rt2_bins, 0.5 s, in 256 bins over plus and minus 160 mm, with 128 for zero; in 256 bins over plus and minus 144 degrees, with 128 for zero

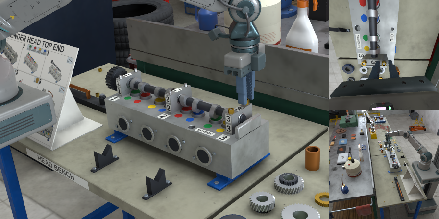R 438 -559 190, 0 0 -100, 99 11 0, 23. Base. Camera -470 -1262 712, 61 67 -43, 71 -70 -9

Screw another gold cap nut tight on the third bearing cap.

0 128 128 128 128 128 181 201 128 128 128
